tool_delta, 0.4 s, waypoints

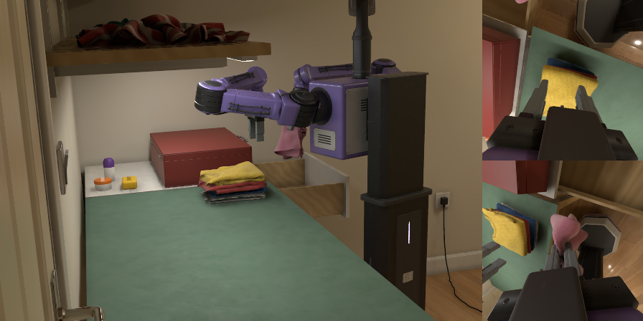R 183 414 2363, -29 93 -24, 71 37 59, 11. L 40 416 2209, 0 100 0, 39 0 -92, 51. Base. Camera 1398, -1 22 97, 100 4 0

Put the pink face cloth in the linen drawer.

R499500500501500500495 L500501500 B569500500
